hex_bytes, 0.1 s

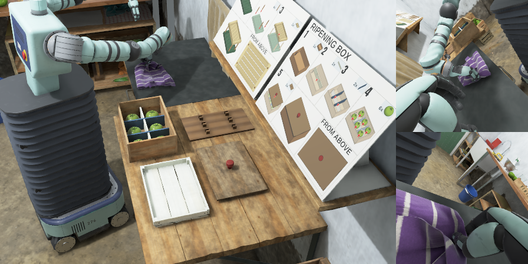R -264 1122 1940, 0 100 0, -92 0 40, 0, tips 22 46 98, 13 52 104, 5 27 99. L -341 949 2146, 0 100 -1, -44 1 90, 37, tips 8 -17 104, 17 -73 105, 4 -60 106. Base. Camera 1149, 0 63 78, 100 0 0

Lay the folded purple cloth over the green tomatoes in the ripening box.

800800800800800800FFF79D62E8FF8119958857F28958288008008008008008008B3800800800800800800800800800800800800
